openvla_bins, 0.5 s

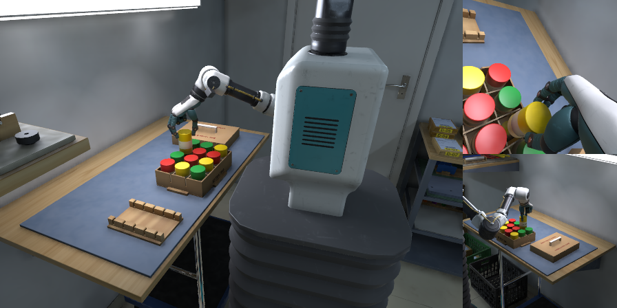R -172 -76 1113, 0 89 45, -97 11 -21, 43, tips 15 16 124, 24 74 126, 6 74 125, -10 42 56, -22 41 51. Base. Camera 603, 1 -89 -46

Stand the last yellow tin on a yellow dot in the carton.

128 164 146 128 128 128 75 128 128 128 128 128 128 128 128 128 128 128 128 128 128 128 128 128 128
